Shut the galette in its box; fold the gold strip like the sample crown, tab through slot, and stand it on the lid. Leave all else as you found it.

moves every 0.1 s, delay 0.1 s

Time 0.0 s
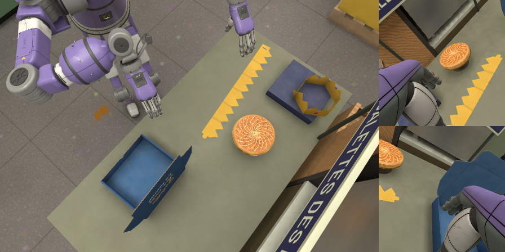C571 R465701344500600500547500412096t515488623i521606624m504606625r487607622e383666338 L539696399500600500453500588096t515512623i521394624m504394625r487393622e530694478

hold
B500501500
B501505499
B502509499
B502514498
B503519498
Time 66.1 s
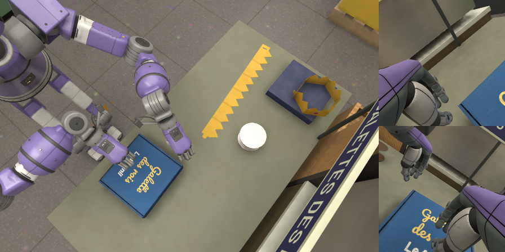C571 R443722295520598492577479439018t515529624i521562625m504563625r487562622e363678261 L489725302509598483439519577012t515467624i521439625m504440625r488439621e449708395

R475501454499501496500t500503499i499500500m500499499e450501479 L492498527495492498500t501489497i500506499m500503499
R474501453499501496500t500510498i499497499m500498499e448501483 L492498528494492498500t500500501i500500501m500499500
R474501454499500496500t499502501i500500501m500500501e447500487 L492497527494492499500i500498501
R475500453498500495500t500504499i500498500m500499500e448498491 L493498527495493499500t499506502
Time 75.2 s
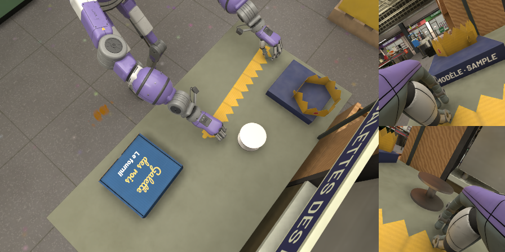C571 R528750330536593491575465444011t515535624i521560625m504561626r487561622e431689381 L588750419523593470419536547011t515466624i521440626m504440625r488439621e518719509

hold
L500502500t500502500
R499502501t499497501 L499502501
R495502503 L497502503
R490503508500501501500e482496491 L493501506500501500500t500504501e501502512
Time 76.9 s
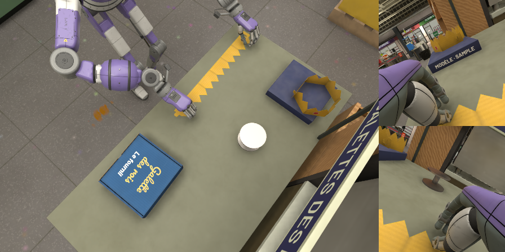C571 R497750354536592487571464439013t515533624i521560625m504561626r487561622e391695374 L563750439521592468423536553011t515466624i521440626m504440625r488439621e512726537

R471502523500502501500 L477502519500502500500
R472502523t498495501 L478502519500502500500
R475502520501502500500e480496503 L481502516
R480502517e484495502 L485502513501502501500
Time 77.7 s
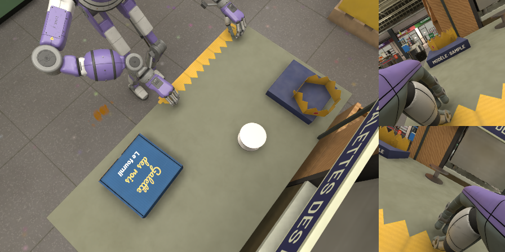C571 R481750368535593487569465437012t515533624i521560625m504561626r487561622e375693376 L550750449520592467425536556011t515466624i521440626m504440625r488439621e507724552

R501492499 L502492499
R501485499 L502486499
R501483499t500501500 L501484499t500499500
R500486500t501504499 L501486500t501496500
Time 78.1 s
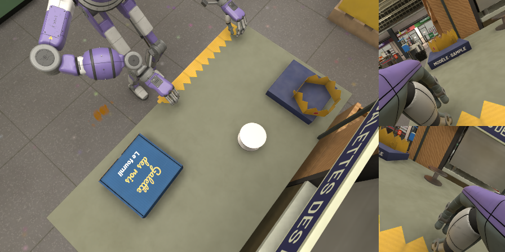C571 R481746367535593487569465437017t514528625i521560625m504561626r487561622e375692376 L550746449519593468425535556017t513472625i521440626m504440625r488439621e508723552

R500493500t501505499 L501492500t502495499
L500497500
R500500500
hold
hold
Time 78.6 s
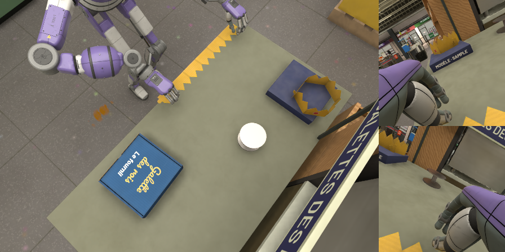C571 R481743367535593487569465437012t515533624i521560625m504561626r487561622e374691375 L551743449519593468425535556012t515466624i521440626m504440625r488439621e510722552

hold
hold
L499500500
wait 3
B496500500
B483499500
L499499501 B467498499
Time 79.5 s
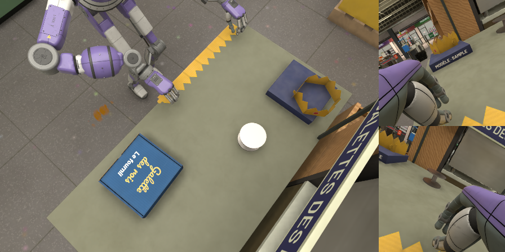C571 R481744368535593487569465436012t515533624i521560625m504561626r487561622e374691376 L550744449519593468425535556011t515466624i521440626m504440625r488439621e509722552

B454498499
B451498499
B457499500
B471499500
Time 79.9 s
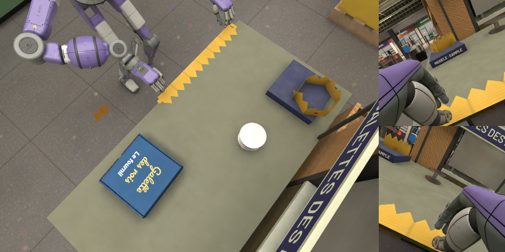C571 R465743379535593486569465436012t515533624i521560625m504561626r487561622e361691386 L535743460519593468425535556011t515466624i521440626m504440625r488439621e497722562

B488500500
L503502498500500500500
hold
hold
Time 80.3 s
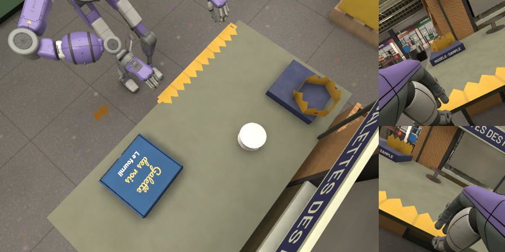C571 R462743382535593486569465436012t515533624i521560625m504561626r487561622e355691391 L531743463520593467425536556012t515466624i521440626m504440625r488439621e490722567

hold
hold
hold
hold
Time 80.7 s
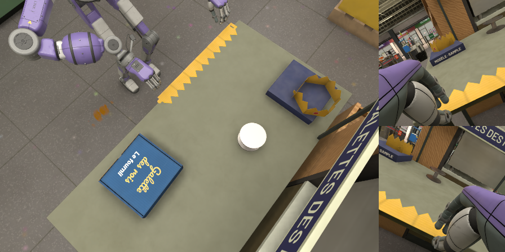C571 R462743382535593487569465436012t515533624i521560625m504561626r487561622e355691390 L531743463520592467425536556012t515466624i521440626m504440625r488439621e491722566

Le507491503
Le515479506
Le519471506
Le519471505
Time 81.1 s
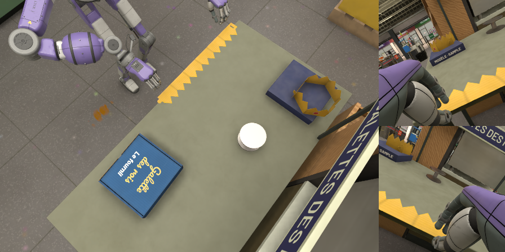C571 R462743382535593486569465436012t515533624i521560625m504561626r487561622e355691390 L531743463520592467425536556012t515466624i521440626m504440625r488439621e493718568

Le518471502
Le515474502
Le514474500
Le512476499
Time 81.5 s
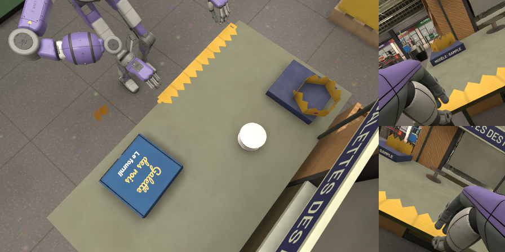C571 R462743382535593486569465436012t515533624i521560625m504561626r487561622e355691390 L531743463520592467425536556012t515466624i521440626m504440625r488439621e501706569

Le511477498
Le510478497
Le509480497
Le508481496
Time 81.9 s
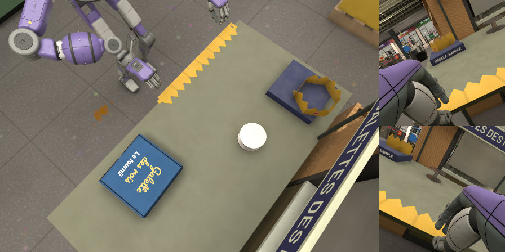C571 R462743382535593486569465436012t515533624i521560625m504561626r487561622e355691390 L531743463520592467425536556012t515466624i521440626m504440625r488439621e505697568

Le507483496
hold
hold
hold
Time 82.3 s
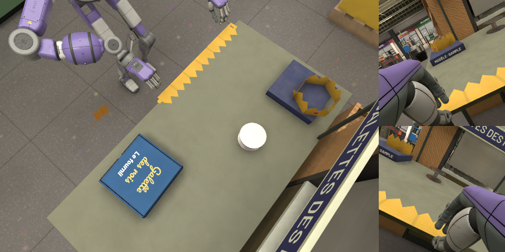C571 R462743382535593487569465436012t515533624i521560625m504561626r487561622e355691390 L531743463520592467425536556012t515466624i521440626m504440625r488439621e508691567

R500500502497500498500t500499500i500501500m500501500r500501500 L499500500499500497500t500502500i500499500m500499500r500498500
R500501504494500496500t500494500i500506500m500506500r500506500 L496501500497500494500t500506500i500494500m500494500r500494500
R500502507491500492500 L493502500494500489500
R500501509487500490500 L491501499492500485500
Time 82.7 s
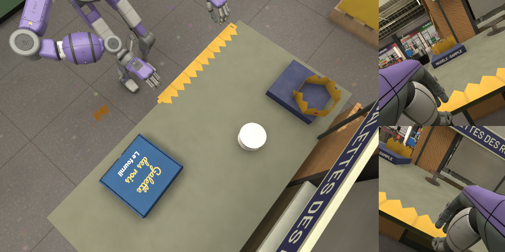C571 R462743383538590481567459439019t515530624i521564625m504564626r487564622e355692391 L531743463525590465428542555019t515470624i521436626m504436625r488435621e507692567

R500501511485500488500 L490502499491500484500
R501502511485500488500 L490502498490500483500
R501503511485499488500 L490503499490500483500
R501502510485499488500 L491502499491500483500
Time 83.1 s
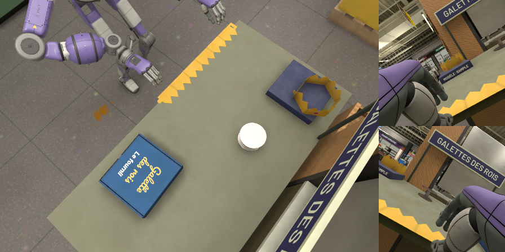C571 R462744386552578464559437449024t515528624i521566625m504567626r487567622e354699393 L527743463545577454440564548023t515472624i521434626m504434625r488433621e505699568

R500503511484500487500e505519507 L491503499491501483500e494518494
R500503510484500487500 L491503499490501482500e494518492
R501505509484500488500 L493505499490500482500
R501508506485500488500 L495508498491500483500
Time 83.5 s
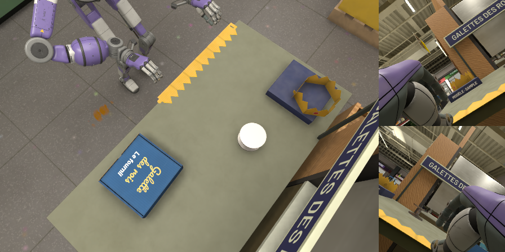C571 R463744390565557450546418465024t515528624i521566625m504567626r487567622e355707396 L524744462561557445458582539023t515472624i521434626m504434625r488433621e502707566

R501512503485500488500 L497512499491500483500
R501514500484499488500 L499514499491500483500
R501515500484499488500 L500515499490500483500
R501515500484500488500 L501515499490500483500
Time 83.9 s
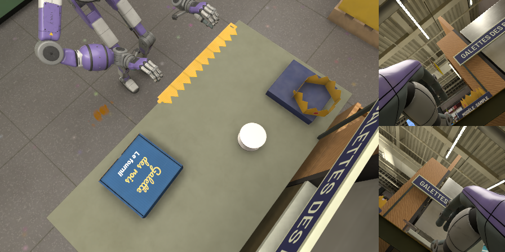C571 R464748391573534440531406485024t515528624i521566625m504567626r487567622e359716401 L524748461572534439479594527023t515472624i521434626m504434625r488433621e498715561

R502516499485500488500 L501516499491500483500
R503515498486500488500 L502515497492500484500
R508513493488500491500 L508513493493500487500
R515509488491500493500 L515510487495500490500
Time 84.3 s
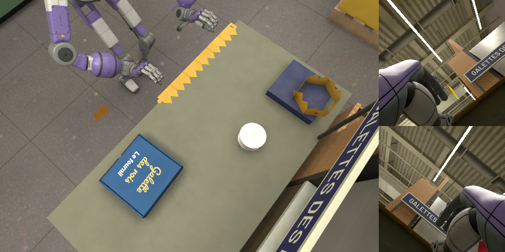C571 R465753390577508436514401505024t515528624i521566625m504567626r487567622e367725406 L525753460576508436502599515023t515472624i521434626m504434625r488433621e494724553

R519504483 L520504484497500495500e499505472
R520502483499500499500 L520502484
R515501486 L516500488
R509501492 L510501492
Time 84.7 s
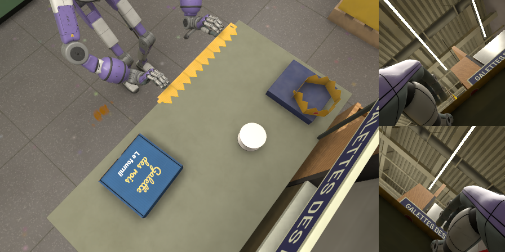C571 R472754384577500436509401511024t515528624i521566625m504567626r487567622e378728410 L532755454577500436509599511023t515472624i521434626m504434625r488433621e493728542

R504500496 L505500496
hold
hold
hold
hold
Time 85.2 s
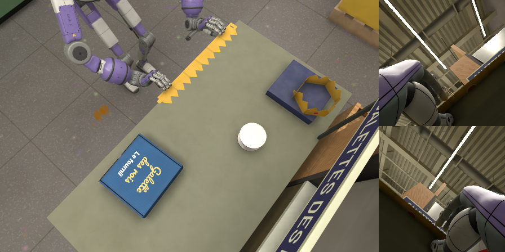C571 R474755382577500436510401511024t515528624i521566625m504567626r487567622e380729410 L534755453577501436508599511023t515472624i521434626m504434625r488433621e493728539

Rt500503500i500497500m500496500r500496500 Lt499498501i500504500m500503500r500502500
Rt500505500i500495500m500494500r500494500 L500500500t499496500i500506500m500505500r500505500
Ri500495500m500494500r500494500 L500500500500500499500t499495500i500506500m500505500
Rt500504500i500495500m500494500r500494500 Lt500494500i500506500m500505500r500505500
Rt500504500i500495500m500494500r500494500 Li500506500m500505500r500505500
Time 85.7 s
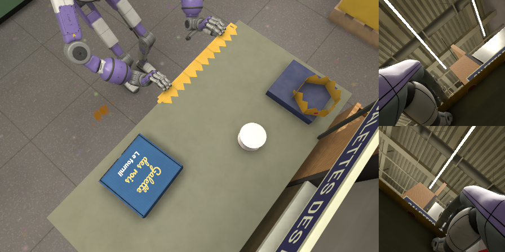C571 R474755382577501436510401511015t515532624i521562625m504561626r487561622e380729410 L534755453577501436509599511015t515469624i521439626m504438625r488437621e493728539

Rt500504500i500494500m500494500r500494500 Lt500495500i500507500m500505500r500505500
Rt500504500i500494500m500494499r500494500 Lt500494500i500507500m500505500r500505500
Rt500504500i500494500m500495499r500495499 Lt500494500m500505500r500505500
Rt500504500i500495500 Lt500494500m500505500r500505500
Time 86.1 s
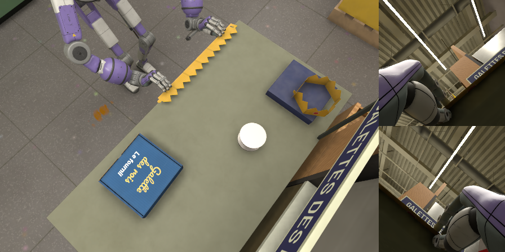C571 R474755382577501436510401511003t515536624i521555626m504554626r487554622e380729410 L534755453577500436509599511003t515464625i521446626m504444625r488443622e493728539

Rt500501500i499497499m500501500r500498500 Lt501495498i499506498m500500499r500508500
Rt501506498i499495498m500499500r500496500 Lt501490496i499510497m500501499
Rt501513495i499492496m500497498 Lt502484493i499513495m500502498
Rt502518493i499491496m500495498 Lt502483493i499513494r501503499
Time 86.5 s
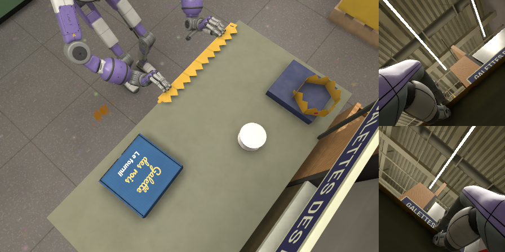C571 R474755382577500436510401511000t515537625i521551626m504552625r487550622e380729410 L534755453577500436509599511000t515461625i521447626m504447625r487451622e493728539

Ri499491496m500497498
Ri499492496r501497499 Li498511495
Ri500492496
Rt501516494i500492496
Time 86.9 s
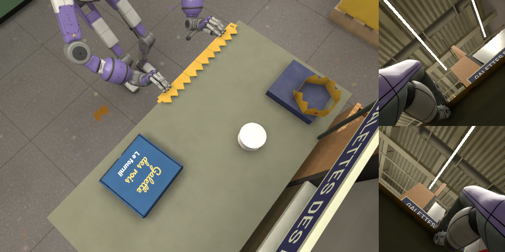C571 R474754382577500436510401511000t515539624i521551626m504550624r487547622e380729410 L534754453577500436509599511000t515461624i521449626m504449624r488452622e493728539

hold
hold
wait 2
R500500500499500501500 L500500500501500500500
R501498500498500502500 L501498500502500499500
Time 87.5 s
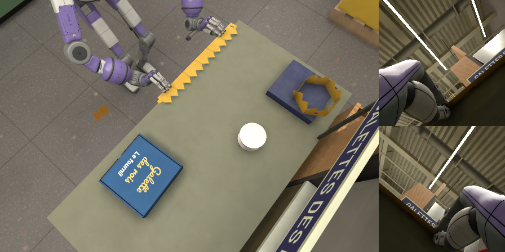C571 R474754382577500436509401511000t515539624i521551626m504550624r488547621e380729410 L534754453577500436509599511000t515461624i520449626m504449624r488452622e493728539

R502492500495500505500 L501492498505500496500
R503484499492500507500 L502484497509500493500
R506477498489500510500 L503476493512500490500t502483494i500509497
R509474498487500511500e490477480 L505473490513500488500
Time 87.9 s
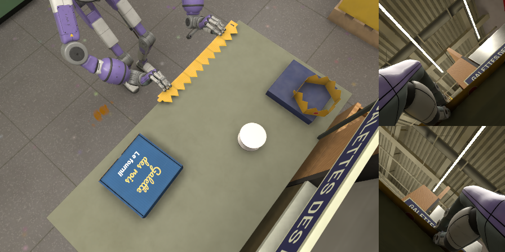C571 R474751382577501436516403518000t515539624i521550625m504550624r488547622e378726407 L534751452577501436514597518000t515462624i520451625m504449623r488452622e495725542

R511474498486500512500m500499500 L503474489514500488500
R512473500485499512500 L502473489514500488500
R512474502486499512500 L500473489514501488500
R512474503486500512500 L498474488514501488500
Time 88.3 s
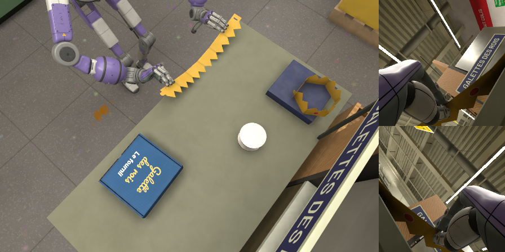C571 R479740382577501436531412536000t515539624i521550625m504550624r488547622e374717399 L536740448577500437529588537000t515461624i521450626m504449624r488452622e501716548

R511476506486500511500 L496476487514500488500e512478508
R511475508485499512500 L494475487514500488500
R511477511486499512500 L491477487514500488500
R511478512486500512500 L490479488514501488500
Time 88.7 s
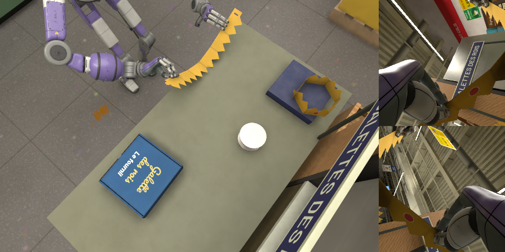C571 R484730384577501436545428553000t515539624i521550625m504550624r488547622e371709395 L534730443577500436544573553000t515461624i521450626m504449624r488452622e506708551

R511480514486500512500 L489480487515501488500m500501499r500504498
R511483513486499512500 L490483488515500488500
R509488511486499512500e500485494 L490487489514500488500
R507493508485499512500 L493493491514500488500
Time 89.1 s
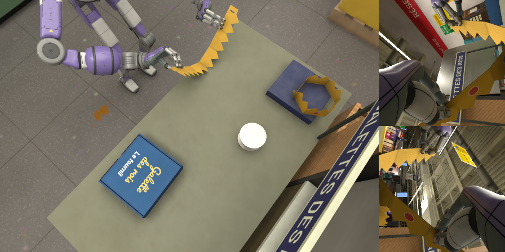C571 R488722389577501436555448565000t515539624i521550625m504550624r488547622e369704392 L530722438577500436554552566000t515461624i521450626m504449623r487452622e509702553

R506497507485500512500 L494497492514501488500
R506500507486500512500 L494500493515501488500
R507501508486500512500 L493500493514501488500e505488496
R507502508486499512500 L493502492514500488500e506487492
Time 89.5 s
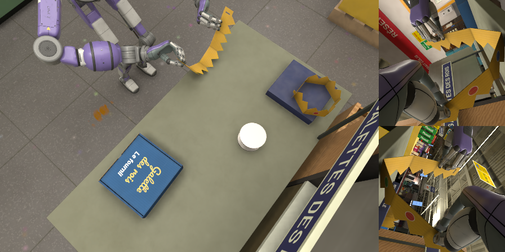C571 R491720393577500436562473574000t515539624i521550625m504550624r488547622e370699391 L527720434577500436562527574000t515461624i521450626m504449623r487452622e510698553

R507503509486499513500 L493504491515500488500
R507504509486500513500 L492505491515500488500
R508505509486500512500 L492505491514500488500
R509507509486500512500 L492506490514500488500
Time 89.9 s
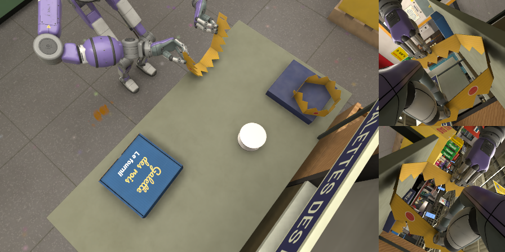C571 R494721396577501436564499577000t515539624i521550625m504550624r488547622e373695389 L524721431577500436564501577000t515461624i521450626m504449623r487452622e512693550

R508508509486500512500 L493508490514500488500
R507508508485500512500 L493508492515500488500
R503506504485500513500e519473496 L497506496515500488500
R499503499486500513500i499494497r501496498e516470497 L501503501515500488500
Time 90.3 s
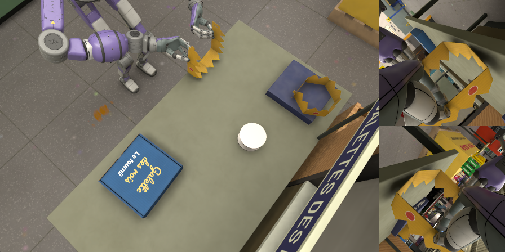C571 R497724400577500436562525574000t515539624i521550625m504550624r488547622e381688387 L521724427577500436562475574000t515461624i521450626m504449623r487452622e515686542

R495501495486500512500 L505501505514500489500
R494500493486500512500 L506500507514500488500
R493501492486500512500 L507501508514499488500e501469488
R494501492486500512500 L507501508515499488500e500471488
